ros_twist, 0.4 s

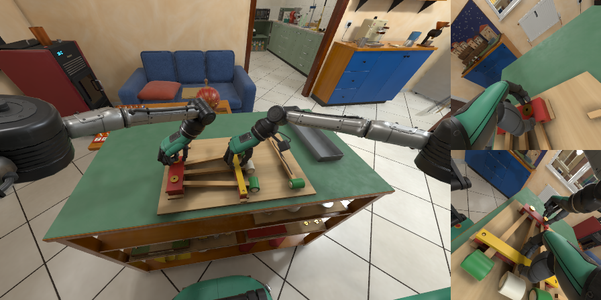R 491 -114 56, 0 5 -100, -1 100 5, 18, tips 14 30 124, 24 63 125, 6 63 125, -10 43 56, -22 42 51. L 533 107 66, 0 4 -100, 17 -98 -4, 36, tips 15 -21 124, 24 -72 125, 6 -72 125, -10 -41 66, -21 -39 60. Base. Head -8 37. Camera 146 -12 485, 70 -11 -71, -14 -99 2

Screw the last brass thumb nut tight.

right_twist: {linear: {x: 0.000, y: 0.000, z: 0.000}, angular: {x: 0.00, y: 0.00, z: 0.00}}
right_gripper: {position: 0.003}
right_thumb: {thumb_x: 0.000, thumb_y: 0.000, thumb_z: 0.000}
right_index: {index_x: 0.000, index_y: 0.000, index_z: 0.000}
right_middle: {middle_x: 0.000, middle_y: 0.000, middle_z: 0.000}
right_ring: {ring_x: 0.000, ring_y: 0.000, ring_z: 0.000}
right_little: {little_x: 0.000, little_y: 0.000, little_z: 0.000}
left_twist: {linear: {x: 0.002, y: 0.000, z: 0.002}, angular: {x: 0.00, y: 0.00, z: 0.00}}
left_gripper: {position: 0.022}
left_thumb: {thumb_x: 0.000, thumb_y: -0.022, thumb_z: 0.000}
left_index: {index_x: 0.000, index_y: 0.020, index_z: 0.000}
left_middle: {middle_x: 0.000, middle_y: 0.022, middle_z: 0.000}
left_ring: {ring_x: 0.000, ring_y: 0.000, ring_z: 0.000}
left_little: {little_x: 0.000, little_y: 0.000, little_z: 0.000}
cmd_vel: {linear: {x: 0.000, y: 0.000}, angular: {z: 0.000}}
head: {pan: 0.00, tilt: 0.00}
